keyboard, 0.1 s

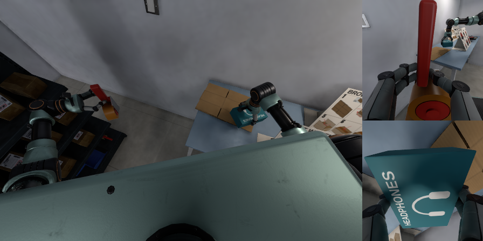R 395 662 356, 20 98 7, -30 0 95, 108, tips 0 -63 147, 12 62 148, -12 62 148. L -388 519 368, 90 19 39, 36 15 -92, 16, tips 0 17 145, 12 -16 146, -12 -16 146. Base. Camera 787, 0 90 43, 100 0 0

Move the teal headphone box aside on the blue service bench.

R> d17 f3 w13 q4 x15 L> x15
